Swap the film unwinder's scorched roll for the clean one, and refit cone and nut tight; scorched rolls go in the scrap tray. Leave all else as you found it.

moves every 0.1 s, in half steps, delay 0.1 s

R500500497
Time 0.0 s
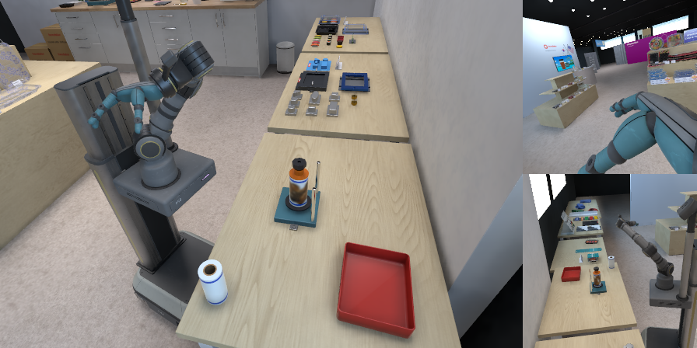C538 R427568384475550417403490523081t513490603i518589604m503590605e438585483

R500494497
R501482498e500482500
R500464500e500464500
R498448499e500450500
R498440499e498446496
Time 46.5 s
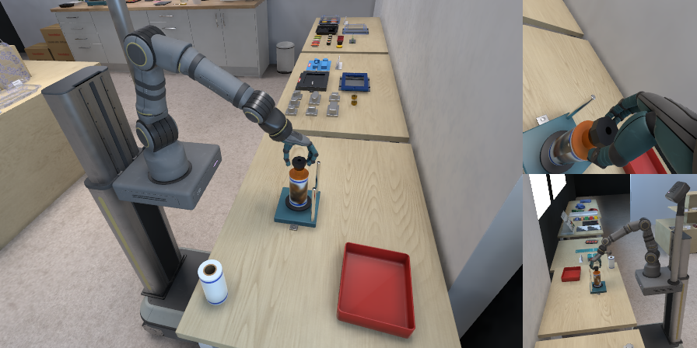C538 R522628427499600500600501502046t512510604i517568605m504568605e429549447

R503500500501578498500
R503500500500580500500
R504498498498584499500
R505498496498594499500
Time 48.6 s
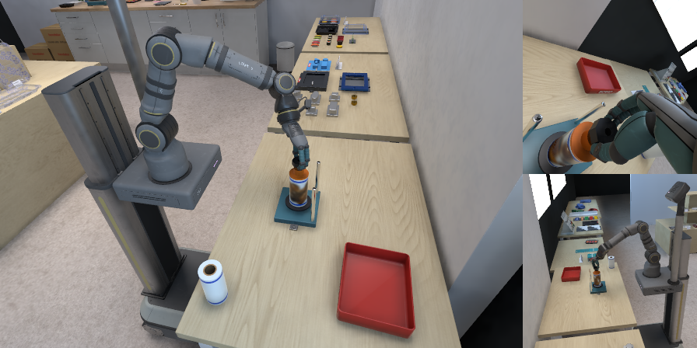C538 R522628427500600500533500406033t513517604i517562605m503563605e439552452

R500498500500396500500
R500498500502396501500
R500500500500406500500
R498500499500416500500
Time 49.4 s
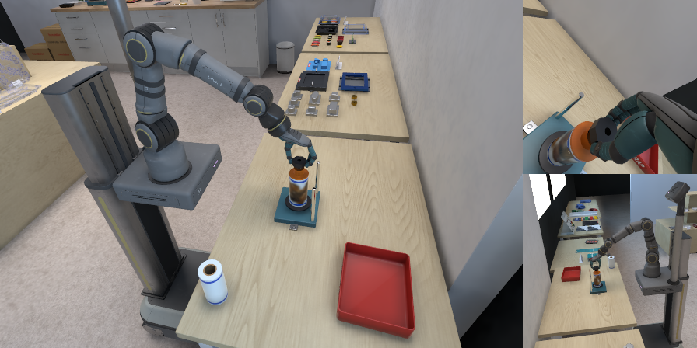C538 R522628427499600500599500484033t513517604i517562605m504563605e428548450

R500498500503396500500
R500498500503396500500e533520435
R500498500503412500500
R498496499501442498500
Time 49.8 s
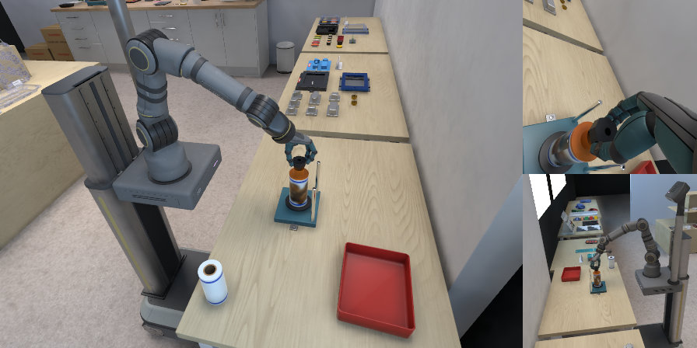C538 R522627427500600500591500541033t513517604i517562605m504563605e432551442

R500494500
R500496500500490500500
R500498500
Rt501531489m500487496
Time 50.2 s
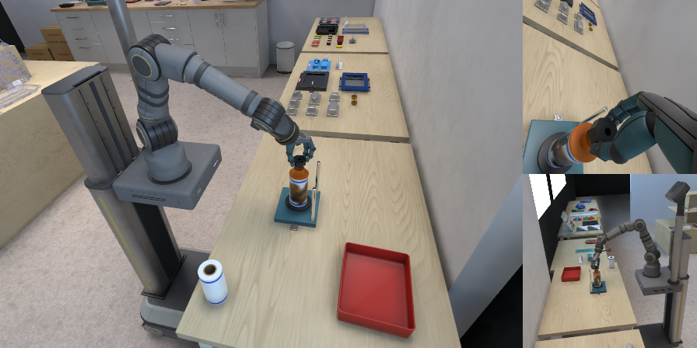C538 R522627427500600500582500557033t513517604i517562605m504563605e434553437

hold
hold
R501498498
R501494498
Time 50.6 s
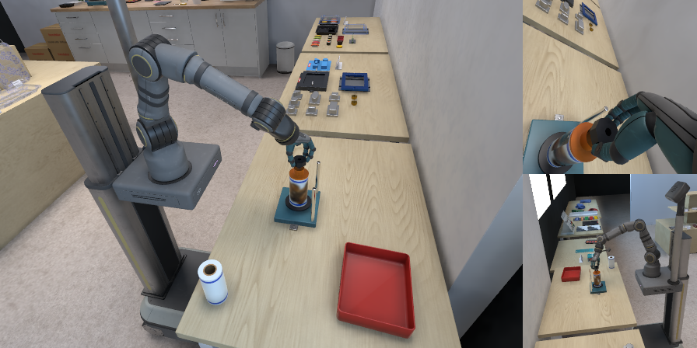C538 R522627427500600500582500557032t511518604i517562605m503563605e434553437

R501482498
R498466496
R487448481500498500500
R473442459500496500500
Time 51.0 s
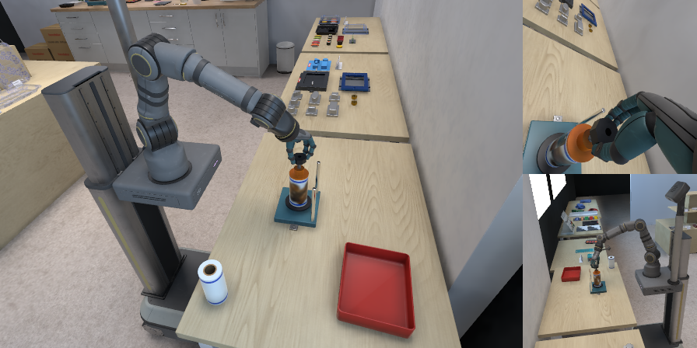C538 R522623427500600500582500557032t511517604i517562605m503563605e434552438

R453458431500494500500
R439484409500492500500
R432512399500492500500
R432534399500492500500
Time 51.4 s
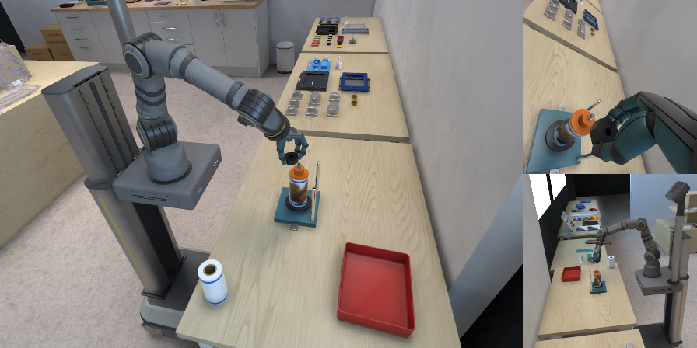C538 R514617415500600500580500561032t511517604i517562605m503563605e431551438

R438558408502492501500
R445578418502492501500
R455596435499492502500
R467608450499492502500
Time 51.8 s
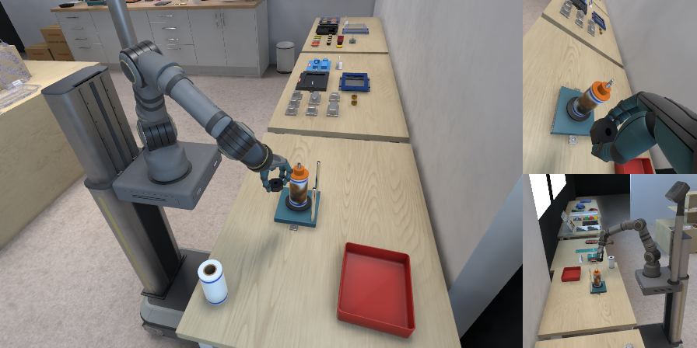C538 R503627399500600501577499564032t511517604i517562605m503563605e431554430

R477618467499492502500t504531489
R484620477500492500500
R492614487500494500500
R496602492498494499500
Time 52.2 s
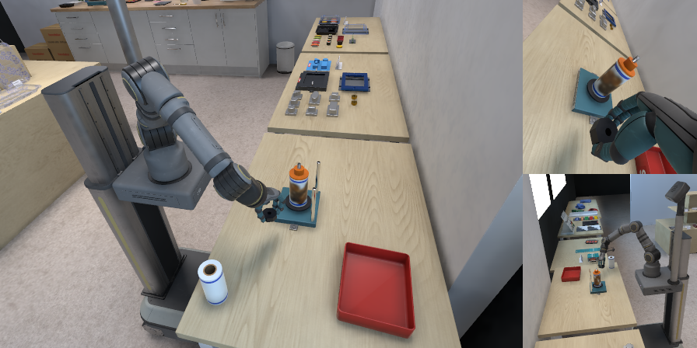C538 R499648393500600501573500568032t511517604i517562605m503563605e433560420

R498586496
R498570499500496500500
R498550499
R498536499500498500500
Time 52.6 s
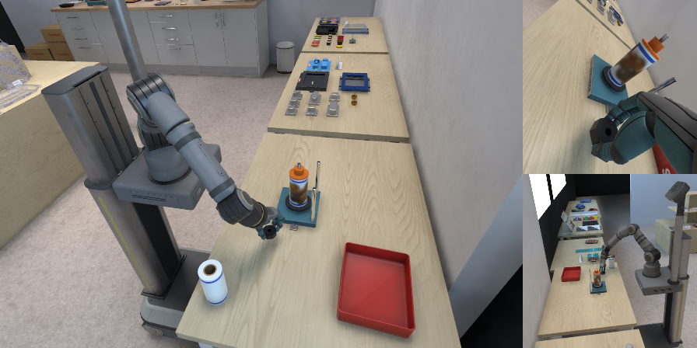C538 R498663392500600501571500570032t511517604i517562605m503563605e436567413

hold
R500508500
hold
hold
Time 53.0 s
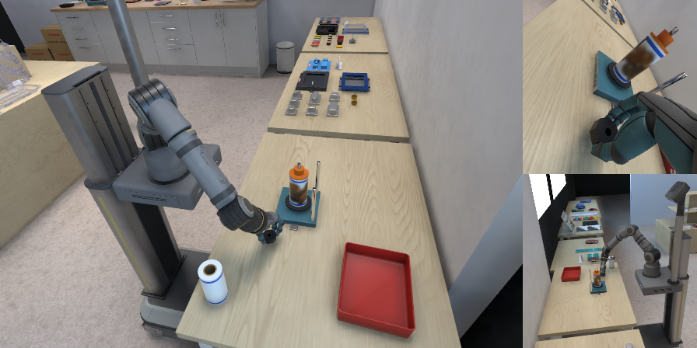C538 R498666392500600500571500570032t511517604i517562605m503563605e437570411

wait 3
R502498501
hold
hold
R500510500
R500520500
R500526500
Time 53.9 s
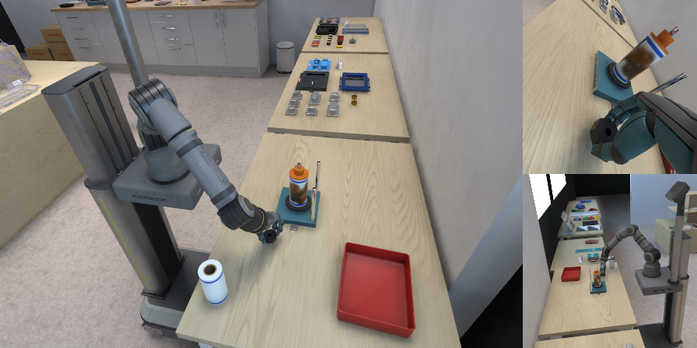C538 R498667392500600500571500570032t511517604i517562605m503563605e437570411

R500524500
R501514498t505531489
hold
hold
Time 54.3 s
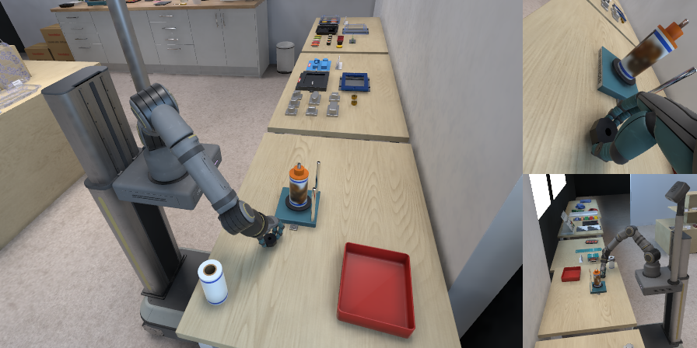C538 R498671392500600500571500570032t512517604i517562605m503563605e438572409

hold
Rt502524493i500483496m501491497
R500500500500498500500t500509498i500494499m500497499
Rt500499500i500501500m500501500
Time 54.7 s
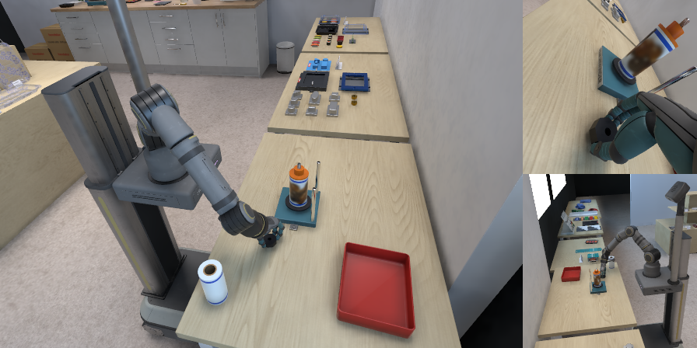C538 R498671392500600500571500570033t513517604i517562605m503562605e438572409

Rt500499500m500501500
R502498501500498500500t500499500i500502500m500502500
Rt500499500i500502500m500502500
Rt500494500i500506500m500506500
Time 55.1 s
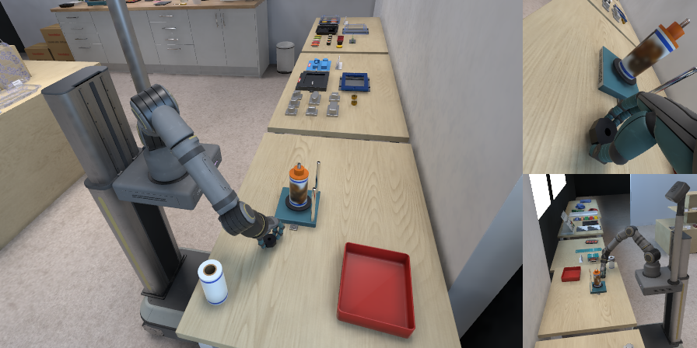C538 R498671392500600500570500571037t513515605i517564605m503564605e438572409

R500496500
R500482500t500496500i500503500m501503500
R500460500499502502500t500499500i500499500m501500500
R500428500i500499500
